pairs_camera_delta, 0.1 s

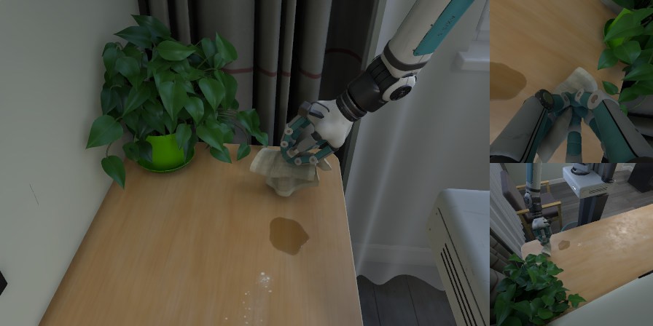R 95 -24 872, -66 53 53, 36 -40 84, 6, tips 0 -10 147, 9 -3 146, 6 8 146, -3 13 147, -11 -6 147. Camera 651, 1 -78 -62

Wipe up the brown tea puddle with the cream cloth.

position x=+0 y=+0 z=+0 rotation rx=+0.0 ry=+0.1 rz=-0.1 grip=-6 thumb thumb_x=+0 thumb_y=+6 thumb_z=-4 index index_x=-8 index_y=+3 index_z=-5 middle middle_x=-6 middle_y=-7 middle_z=-5 ring ring_x=+3 ring_y=-13 ring_z=-7 little little_x=+11 little_y=+6 little_z=-7
